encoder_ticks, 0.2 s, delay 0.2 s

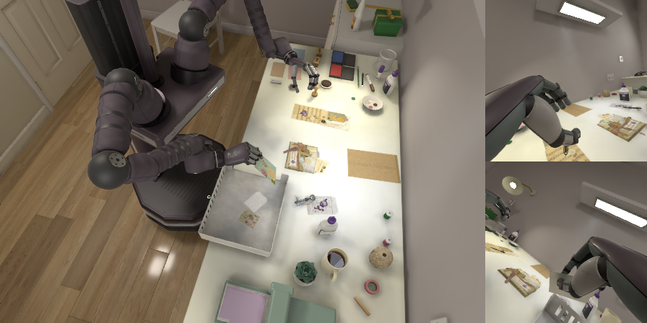R joints 51 63 35 143 -51 -57 -51, 497 -39 146, 58 52 -63, 48 42 77, 0, tips 14 34 140, 15 45 142, 7 38 66, -9 36 58, -23 36 52. L joints 99 56 45 124 -106 -42 28, 483 391 149, 53 -59 -60, -78 -6 -63, 50, tips 15 -10 139, 21 -75 141, 4 -75 141, -12 -75 136, -28 -77 121. Torso joints 539. Camera 786 -651 1131, -28 48 -83, 86 52 0
2629,2764,2449,3679,1465,1403,1466,0,14,34,140,15,45,142,7,38,66,-9,36,58,-23,36,52,3177,2684,2556,3459,844,1572,2372,50,15,-10,139,21,-75,141,4,-75,141,-12,-75,136,-28,-77,121,539

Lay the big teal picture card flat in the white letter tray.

2678,2796,2409,3620,1421,1390,1486,0,16,49,136,18,29,134,7,37,66,-9,36,58,-23,35,53,3179,2679,2559,3462,847,1573,2373,50,15,-10,139,21,-75,141,4,-75,141,-12,-75,136,-28,-77,121,536
